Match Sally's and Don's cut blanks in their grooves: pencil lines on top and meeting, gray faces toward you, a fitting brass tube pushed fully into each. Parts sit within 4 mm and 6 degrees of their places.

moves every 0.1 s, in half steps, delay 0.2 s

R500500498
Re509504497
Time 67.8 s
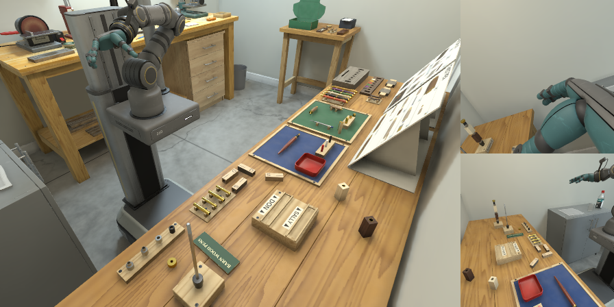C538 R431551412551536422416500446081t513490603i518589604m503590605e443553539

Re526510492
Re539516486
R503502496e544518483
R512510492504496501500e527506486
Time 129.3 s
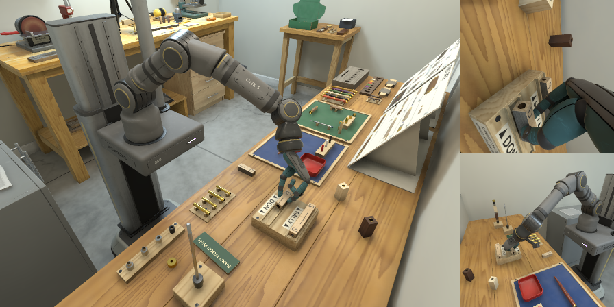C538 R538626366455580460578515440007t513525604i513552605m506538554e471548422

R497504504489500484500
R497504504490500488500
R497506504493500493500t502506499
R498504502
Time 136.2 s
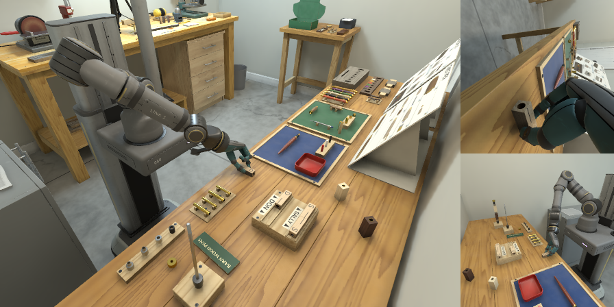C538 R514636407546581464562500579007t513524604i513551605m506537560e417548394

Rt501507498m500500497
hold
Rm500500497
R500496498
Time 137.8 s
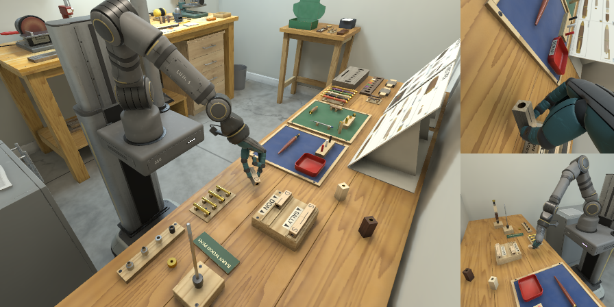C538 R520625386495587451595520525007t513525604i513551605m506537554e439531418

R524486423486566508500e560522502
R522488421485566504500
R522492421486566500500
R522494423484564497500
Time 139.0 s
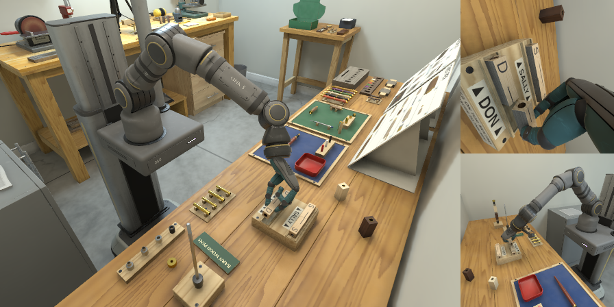C538 R529622355453580463577516438007t513525604i513551605m506537554e465546416

hold
R500502500
R500510500503498505500
R500520498505496507500
R502522498
R502516498
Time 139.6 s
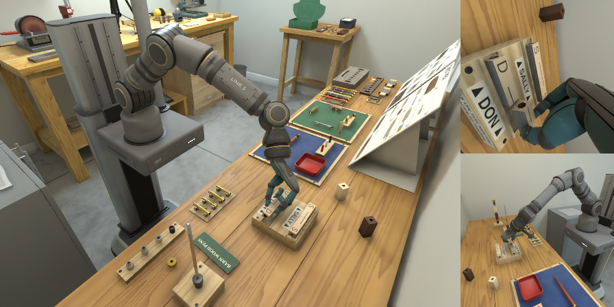C538 R529623355452580463577517438007t513525604i513551605m506537554e465547415

R504508499
R504502499
R504500499498500498500
R502500500495500495500
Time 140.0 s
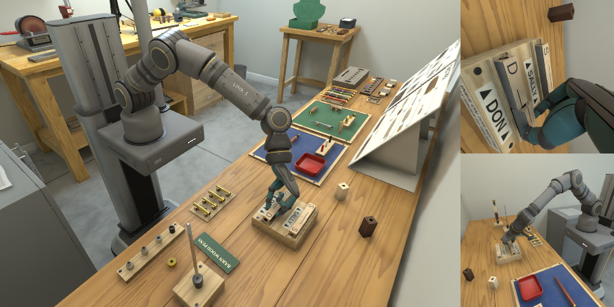C538 R530626355451580464577520440007t513525604i513551605m506537554e466548415

R500500502490500488500
R498500502487500482500
R495502503485500479500
R495504503487500482500
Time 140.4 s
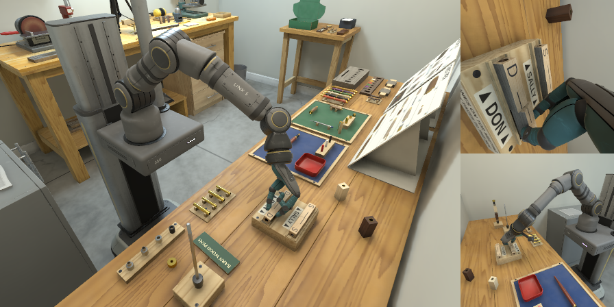C538 R530626355455580461578514439007t512524604i513551605m506537554e466546417

R495506503490500486500
R496506501493500491500
R496504501
R498502500498500498500
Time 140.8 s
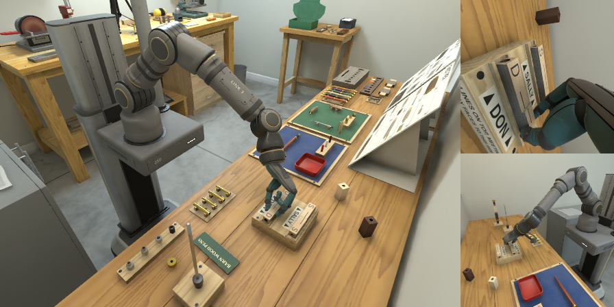C538 R529627355463581455579501438007t512524604i513551605m506537554e466544420

Rt502508499
hold
hold
Rt502506499i501495499
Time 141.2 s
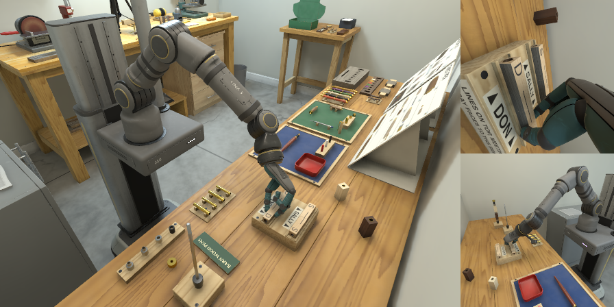C538 R529627356464581454579499438008t513524605i513552606m506537554e466544420

Rt500502500i500498500
Rt500499500i500501500
Rt500499500
Rt500498499i500502499
Rt500498500i500502500
Rt500495500i500506500m500500501
Rt500497500m500501503
Ri500504500m500499505
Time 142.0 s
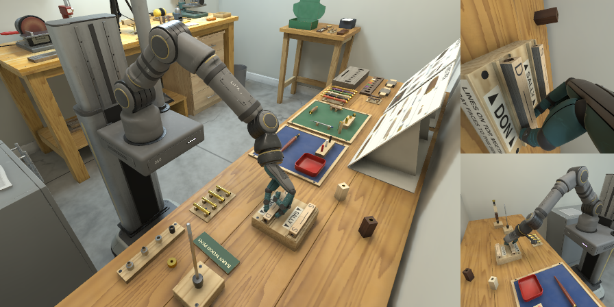C538 R529628356464581454579499438011t512522605i513554605m506537554e466544420

Rm500499506
hold
Rm499500503
hold
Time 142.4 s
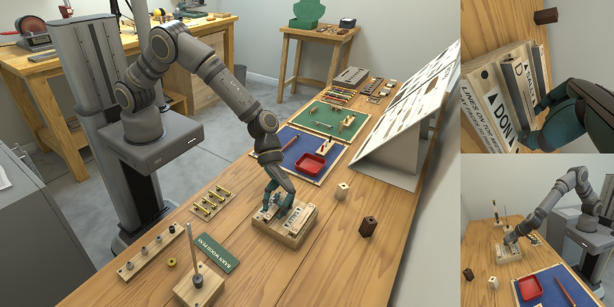C538 R529628355464581454579499438016t512519604i513559605m506536560e466544420

hold
R498488500
R498476500
R498466500
R500468500
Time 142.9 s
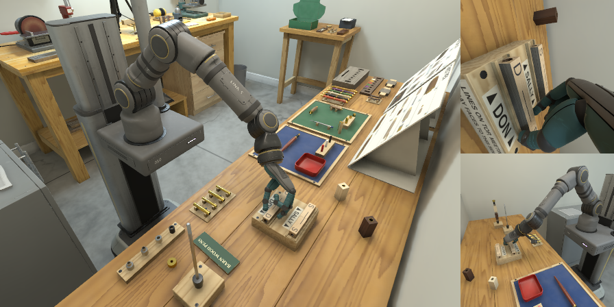C538 R529626356464581454579499438016t512519604i513559605m505536562e465543421

R500478500
hold
hold
hold
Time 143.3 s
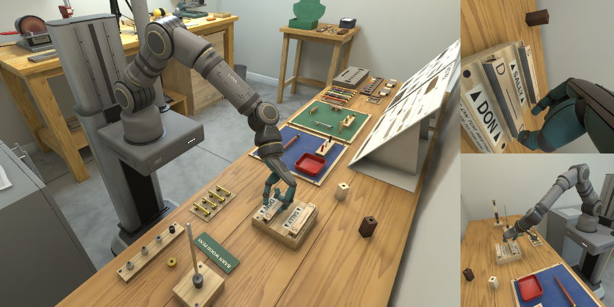C538 R529622356464581454579499438016t512519604i513559605m505536562e463541421

Ri500501500
Rt500497501i500505501m500500504
Rt500488502i500514502m499504519
Rt500478500i501522500m499523536
Rt501475498i503522498m499544537
Rt501481497i503516497m500544523
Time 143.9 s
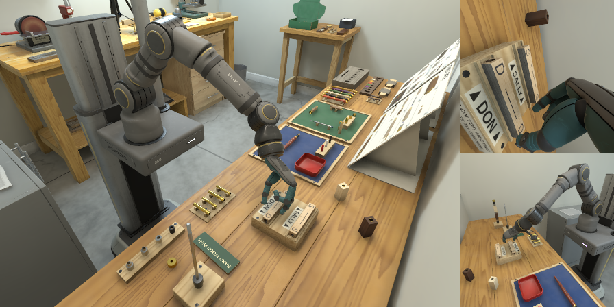C538 R529622356464581454579499438036t512508606i514574607m504540583e463541421

Rm499532507
Rt500496499i502503499m500516500
hold
hold
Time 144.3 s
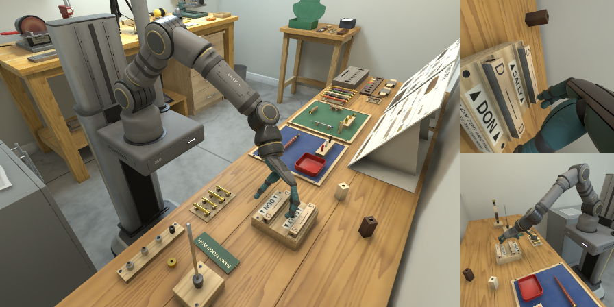C538 R529622356464581454579499438081t513490603i517589604m504586606e463541421

hold
R492496499506492501500t500503501i500494501m500497500
R482494501514484502500t500508501i500488501m500492500
R467490502526472504500t500511501i500485501m500488500
R459488505536464504500t500512500i500488500m500488500
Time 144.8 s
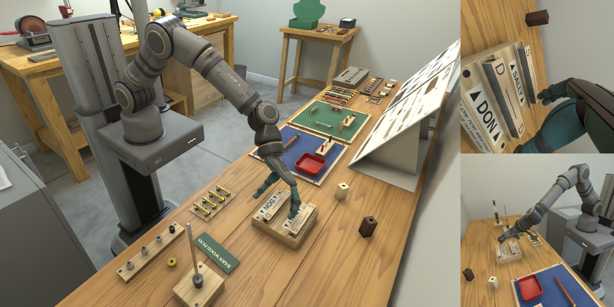C538 R529622356465582454580501440081t513491604i518585605m504587605e462540421

R451488504542458505500t500511500i500488500m500488500
R449488503544456504500t500512500i500488500m500488500
R447490503546454502500t500513500i500488500m500488500
R449490503547454498500t500512500i500488500m500488500
